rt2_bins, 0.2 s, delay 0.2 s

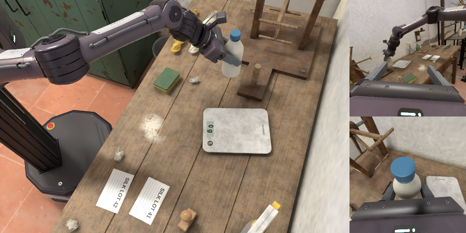R 776 -335 969, 72 -22 -66, -29 -96 0, 57. L 491 38 1066, 14 -99 -7, -94 -11 -33, 110. Camera 427 -885 1659, 11 51 -85, 93 -35 -9

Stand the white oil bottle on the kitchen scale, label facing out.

0 124 108 124 128 128 155 146 128 128 128 128 128 128 0
